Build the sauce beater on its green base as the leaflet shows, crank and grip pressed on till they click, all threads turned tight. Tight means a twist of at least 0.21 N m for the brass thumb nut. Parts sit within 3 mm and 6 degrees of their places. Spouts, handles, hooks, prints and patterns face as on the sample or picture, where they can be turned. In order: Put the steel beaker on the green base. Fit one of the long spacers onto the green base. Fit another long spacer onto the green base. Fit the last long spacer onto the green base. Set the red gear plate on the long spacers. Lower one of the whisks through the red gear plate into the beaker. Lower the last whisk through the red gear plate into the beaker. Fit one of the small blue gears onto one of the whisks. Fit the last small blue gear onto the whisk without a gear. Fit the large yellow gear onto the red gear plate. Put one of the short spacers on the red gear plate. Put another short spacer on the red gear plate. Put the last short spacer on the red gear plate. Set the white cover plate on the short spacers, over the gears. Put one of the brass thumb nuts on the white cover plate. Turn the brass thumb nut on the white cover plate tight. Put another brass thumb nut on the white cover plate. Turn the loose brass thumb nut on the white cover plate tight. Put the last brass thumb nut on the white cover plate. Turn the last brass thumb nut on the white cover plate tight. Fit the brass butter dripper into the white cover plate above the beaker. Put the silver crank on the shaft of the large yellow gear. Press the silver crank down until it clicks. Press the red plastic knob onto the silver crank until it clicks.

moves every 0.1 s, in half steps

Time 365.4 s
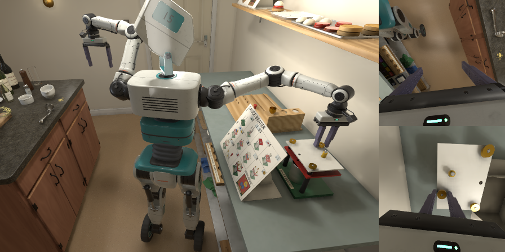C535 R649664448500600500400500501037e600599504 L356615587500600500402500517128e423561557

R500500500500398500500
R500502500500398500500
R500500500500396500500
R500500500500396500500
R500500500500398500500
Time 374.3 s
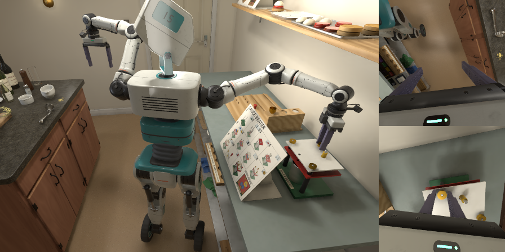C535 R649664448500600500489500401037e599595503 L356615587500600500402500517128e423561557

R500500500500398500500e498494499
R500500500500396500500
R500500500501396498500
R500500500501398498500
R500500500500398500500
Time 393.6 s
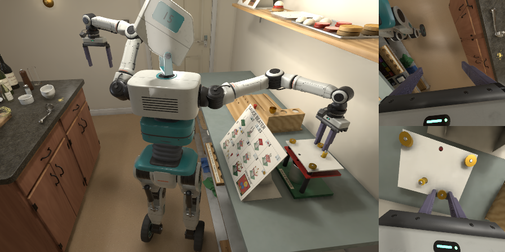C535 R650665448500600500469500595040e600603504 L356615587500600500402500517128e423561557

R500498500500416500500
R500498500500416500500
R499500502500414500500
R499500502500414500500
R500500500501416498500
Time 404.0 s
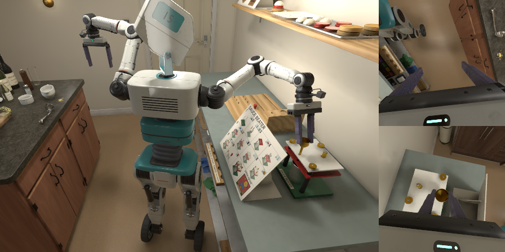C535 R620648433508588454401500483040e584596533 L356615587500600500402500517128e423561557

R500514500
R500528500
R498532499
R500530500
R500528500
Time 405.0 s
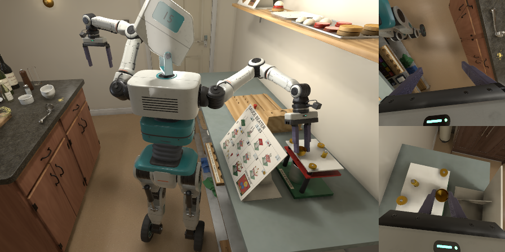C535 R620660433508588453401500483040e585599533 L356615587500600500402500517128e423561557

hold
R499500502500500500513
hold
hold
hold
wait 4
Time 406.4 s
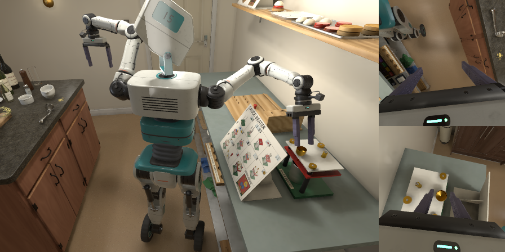C535 R620650434508588454401500483053e584597533 L356615587500600500402500517128e423561557

R494498547506504502500
R492512576508506501500
R489516600510508502500
R487518608512510502500
R487520608512510502500
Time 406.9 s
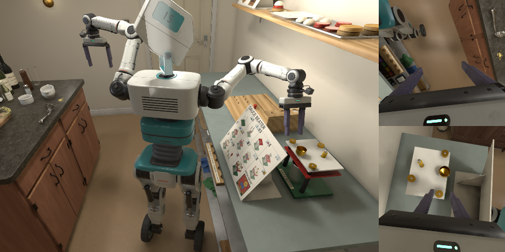C535 R617653458504592462400500491053e574599545 L356615587500600500402500517128e423561557

R486518610512510502500
R486518610515510501500
R488518610515508501500
R488520610515508501500
R489518609513510500500
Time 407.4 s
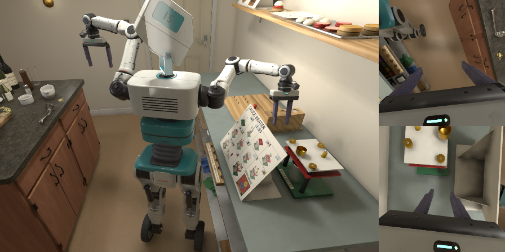C535 R614658489500596472400500499053e558603555 L356615587500600500402500517128e423561557

R489518609513510500500
R488518610515508501500e451504518
R488518610515508501500e452500515
R488518610513510500500e453500513
R489518609513510498500e458504510
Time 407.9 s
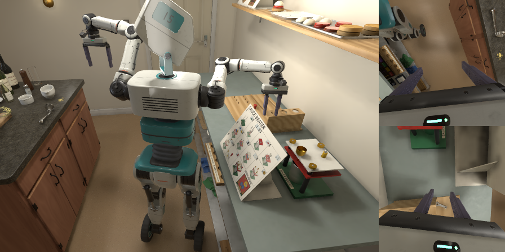C535 R610664520499599483400500508053e544605561 L356615587500600500402500517128e423561557

R489518609513510498500
R490518611513510498500
R490518611513508498500
R489524607513508498500
R491544595511508500500
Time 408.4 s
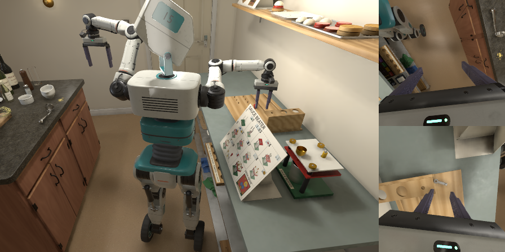C535 R607670550499600495401500517053e534609563 L356615587500600500402500517128e423561557

R493566578509506499500
R495584556509504499500
R497590537507504498500
R499572521
R500548513
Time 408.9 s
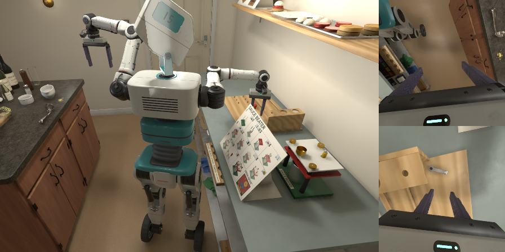C535 R606691562500600499402500521053e531619564 L356615587500600500402500517128e423561557

R501522504
R500506500
hold
hold
R498504489500500500473
R494512475
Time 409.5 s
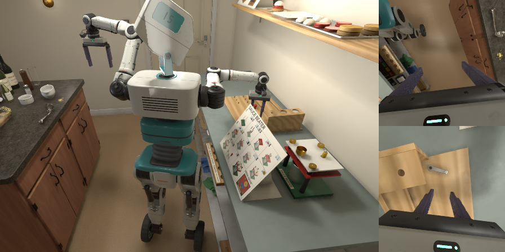C535 R606693561500600500402500520053e531621564 L356615587500600500402500517128e423561557

R490520458
R487524447
R487526442500502500500
R487526447
R492524463
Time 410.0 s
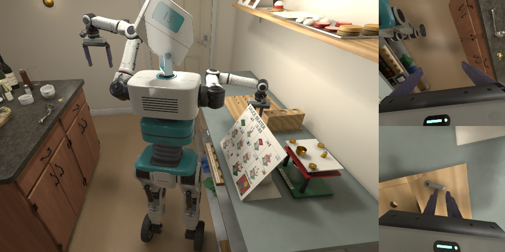C535 R603699547500600500402500521026e530624564 L356615587500600500402500517128e423561557

R496522482
R499512491
hold
R500500500
hold
R499500502500500500474
hold
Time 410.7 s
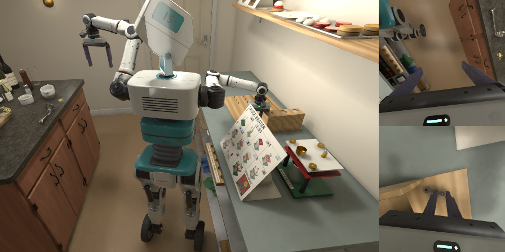C535 R602702545500600500402500521026e530626563 L356615587500600500402500517128e423561557

R500500500
hold
hold
hold
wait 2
R502490505
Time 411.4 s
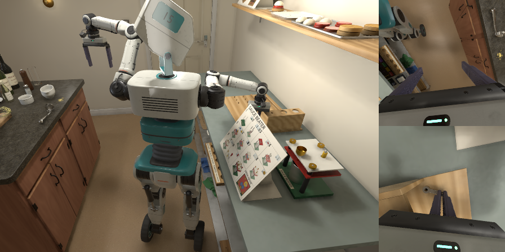C535 R602702545500600500402500521007e530626563 L356615587500600500402500517128e423561557

R503478516
R508470543
R514464567
R518458568
R518452557502498501500
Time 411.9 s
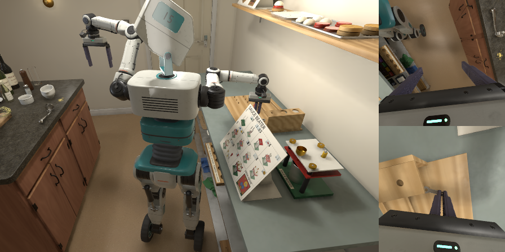C535 R606692559500600499402500521007e531621564 L356615587500600500402500517128e423561557

R520432528503496499500
R523412500501492498500
R531404486500490500500
R539408480500486500500
R559426466500478500500
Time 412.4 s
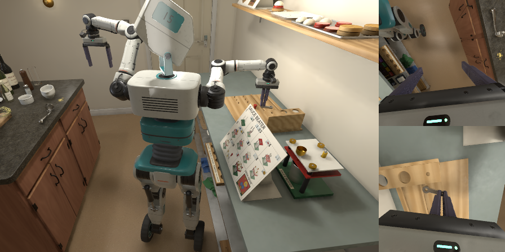C535 R615669558500600500401500511007e538609562 L356615587500600500402500517128e423561557

R576448455500472500500
R585466448500468500500
R590476445501464498500
R584482443501462498500
R574484442501464498500
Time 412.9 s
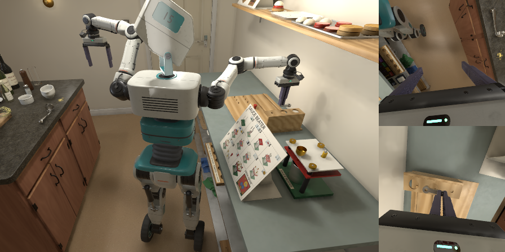C535 R638660542499600500403499477007e562602553 L356615587500600500402500517128e423561557

R566484441501464498500
R558484440501464498500
R556484439501464498500
R554484439501464498500
R551484440501462498500
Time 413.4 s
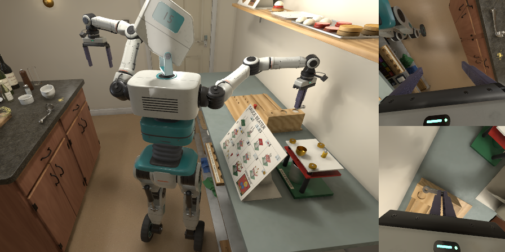C535 R652656527500600500414500448007e579599540 L356615587500600500402500517128e423561557

R550486439501462498500
R540486436500464500500
R529486436500464500500
R519486435501464498500
R509486433499464497500
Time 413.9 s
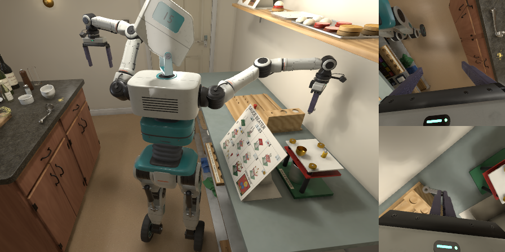C535 R662652507500600500441500419007e590596525 L356615587500600500402500517128e423561557

R507486434499464497500
R505486432500464500500
R504488431500462500500
R499488432500462500500
R491486431500464500500
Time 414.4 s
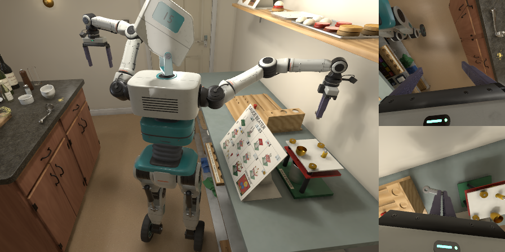C535 R663648488500600500473500404007e593593516 L356615587500600500402500517128e423561557

R481486429500464500500
R471486428498464499500
R466484428498464499500
R467484433500464500500
R469488438500468500500
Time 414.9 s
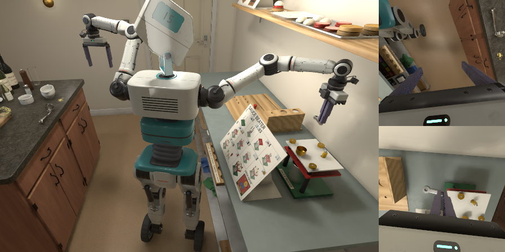C535 R655645471500600501504501400007e593587511 L356615587500600500402500517128e423561557

R478496456500476500500
R487500476497486501500
R495502490
hold
hold
hold
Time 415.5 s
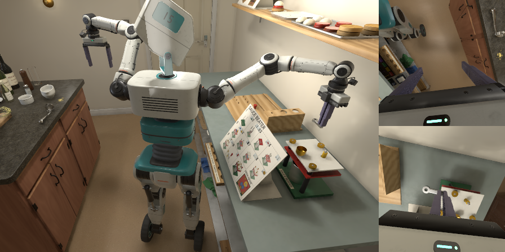C535 R652645464500600500516500401007e593586510 L356615587500600500402500517128e423561557

R499500502 B500500495
B500500481
R501500498 L502500501 B500500464
R501500496502500501500 B500500452
B500500450
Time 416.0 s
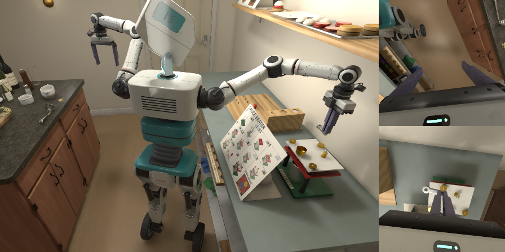C535 R649644446500600500506500400007e595586497 L366615597500600500404500527128e431561561

B500500458
B500500474
hold
R499500504 L498500500
L498500500
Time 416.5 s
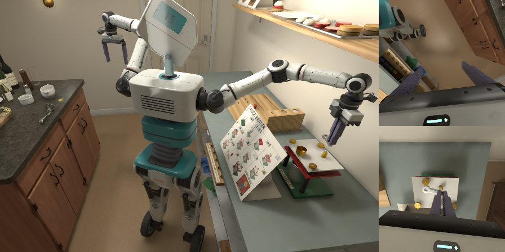C535 R645645430500600500498500400007e596586486 L376615605500600500406500535128e437561563

hold
hold
R496498487500494500500
R492500472500488500500
R487514453500478500500
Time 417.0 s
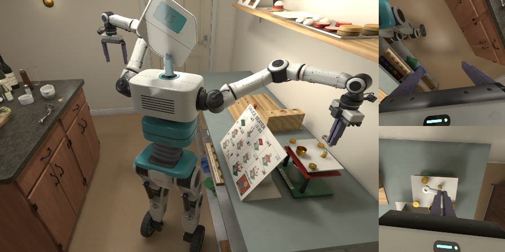C535 R644645428500600500502500400007e596586484 L376615605500600500406500535128e437561563

R483526441500472500500
R488524449500478498500
R493514468500486498500
R494506485498492500500
R497502493
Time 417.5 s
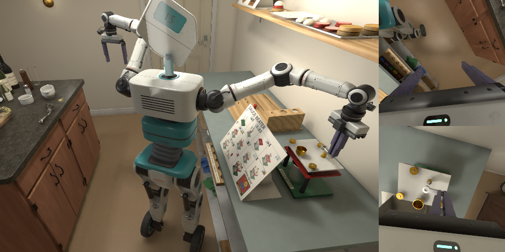C535 R641650417500600500520500402007e597587477 L376615605500600500406500535128e437561563

hold
hold
R510504502
R519506505
R523510506502498500500
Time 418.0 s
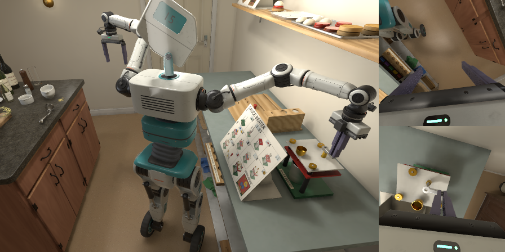C535 R643650417500600500520500402007e597588476 L376615605500600500406500535128e437561563

R522512504
R512514502
R504512501
R500508500
R500508500
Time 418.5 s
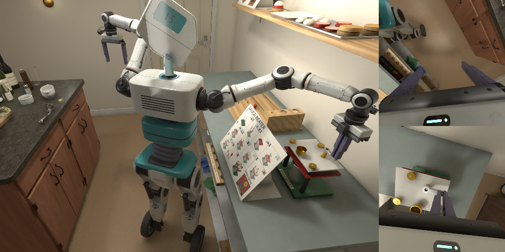C535 R646654418500600500521500402007e598590475 L376615605500600500406500535128e437561563

hold
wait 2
R500498500500500500512
hold
R500500500
hold
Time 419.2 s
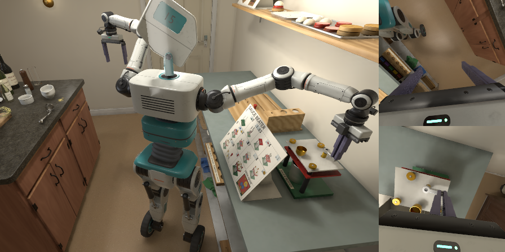C535 R647654418500600500521500402007e598590475 L376615605500600500406500535128e437561563

hold
hold
hold
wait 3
R500486500
R499474504
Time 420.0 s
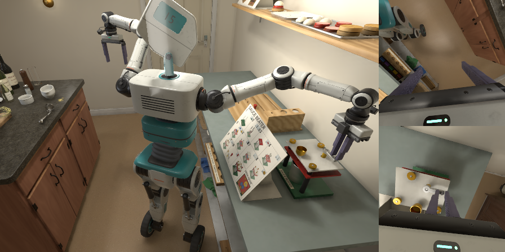C535 R646652418500600500521500402019e598589474 L376615605500600500406500535128e437561563

R496478522
R495488540
R495498556
R494506560
R495516540
